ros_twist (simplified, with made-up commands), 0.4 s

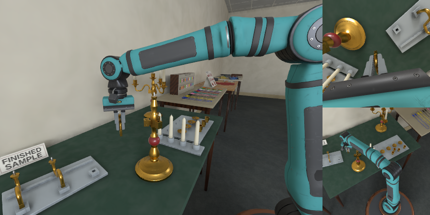R 597 410 173, 0 0 -100, 31 95 0, 10. Base. Camera 67 605 411, 77 -58 -28, -60 -80 1

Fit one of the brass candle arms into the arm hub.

twist: {linear: {x: -0.026, y: -0.152, z: 0.123}, angular: {x: 0.01, y: 0.00, z: -0.69}}
gripper: {position: 0.000}
cmd_vel: {linear: {x: 0.000, y: 0.000}, angular: {z: 0.000}}
